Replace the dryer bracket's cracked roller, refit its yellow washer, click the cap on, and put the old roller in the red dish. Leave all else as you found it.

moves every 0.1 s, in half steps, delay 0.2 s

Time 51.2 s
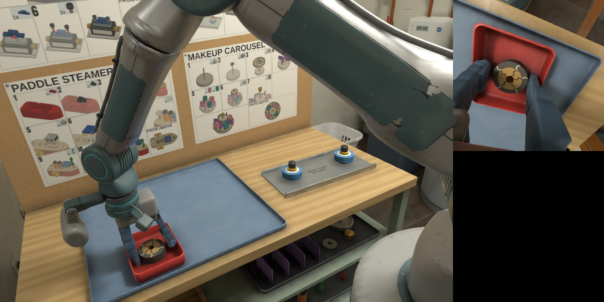C527 R443630381500600500413500451064e500494355

R500472498
R502450498
R502428498500500500526
R502412500
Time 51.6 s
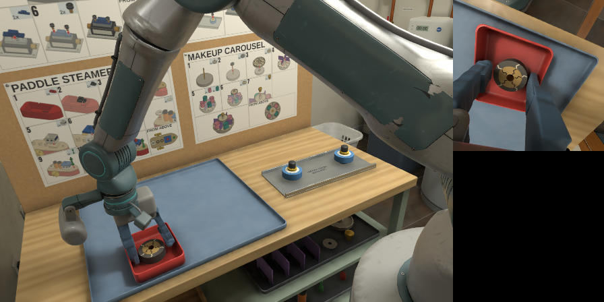C527 R442627381500600500413500451063e502491354

R502408500
R504418500
R502434500
R502456500
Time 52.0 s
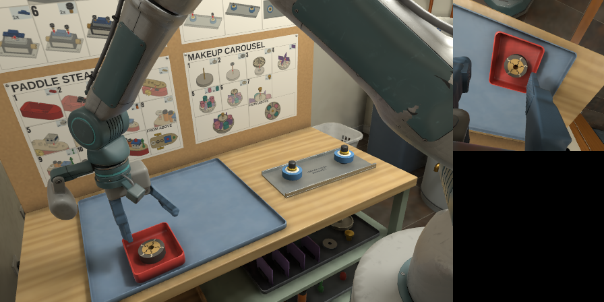C527 R442609381500600501413500451089e510482350

R502472500
hold
R502494500
hold
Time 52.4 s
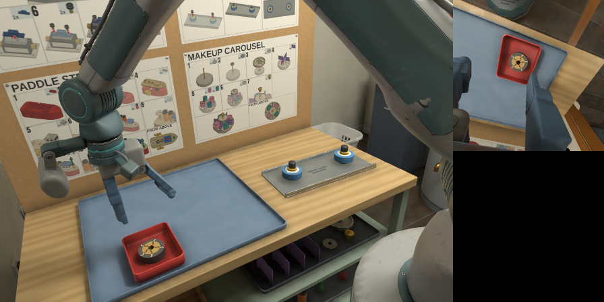C527 R442600381500600500413500451089e512479349

hold
R504496498
hold
hold
hold
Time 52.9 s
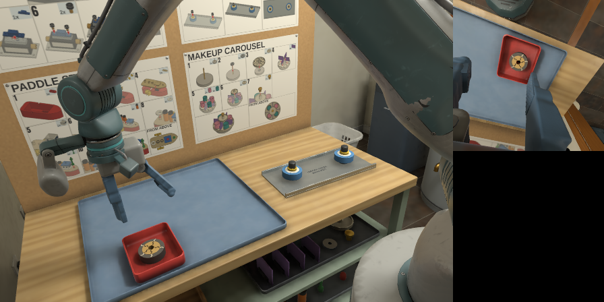C527 R442600381500600500413500451089e512479349

hold
hold
hold
hold
